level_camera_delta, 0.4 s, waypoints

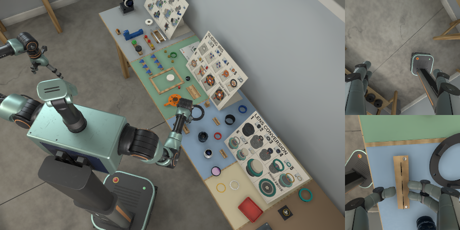R 87 1510 732, 0 100 -1, 87 1 50, 21, tips 0 -21 128, 12 17 130, -12 17 130. L -645 1178 865, 0 100 0, 96 0 -27, 126, tips 0 75 145, 12 -74 147, -12 -74 147. Base. Camera 1535, 1 88 47, 100 -1 0

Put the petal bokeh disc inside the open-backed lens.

R500504500500500500499t500502501i500501501m500501501 L499500500 B500500500
